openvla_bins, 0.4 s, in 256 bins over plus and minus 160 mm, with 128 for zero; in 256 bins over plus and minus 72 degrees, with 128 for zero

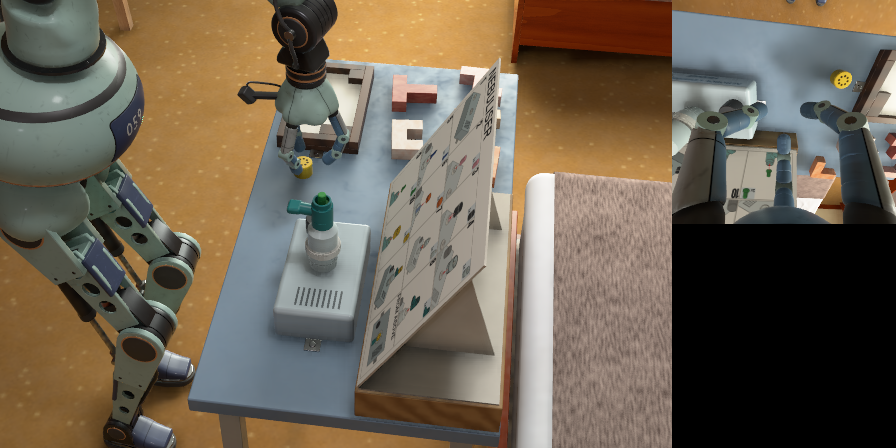R -44 -107 1695, 0 72 69, 55 -58 60, 44, tips 0 -30 147, 26 15 147, -26 15 147. Base. Camera 1237, -1 -72 -69

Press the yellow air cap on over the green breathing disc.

120 114 200 128 102 103 79 128 128 128 128 128 128 128 128 128 128 128 128
